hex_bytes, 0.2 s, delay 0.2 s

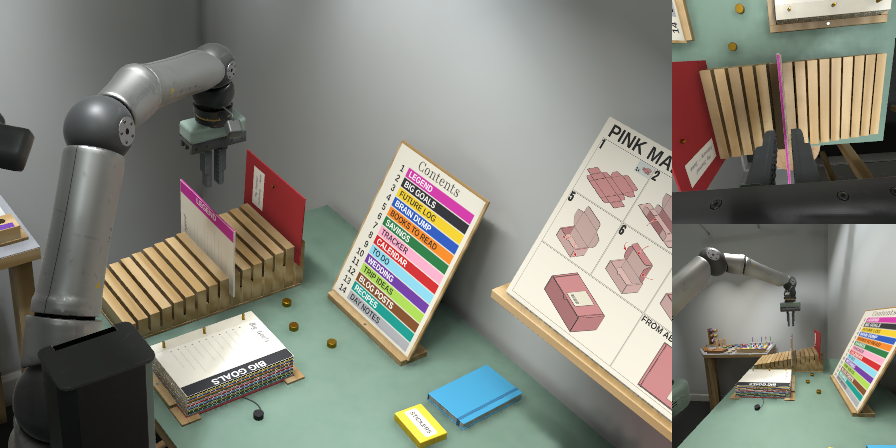R -162 1022 1707, 0 100 0, -83 0 -56, 13. Camera 1282, 3 54 84, 100 -6 0

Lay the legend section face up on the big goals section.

7D280495E800800800E0B
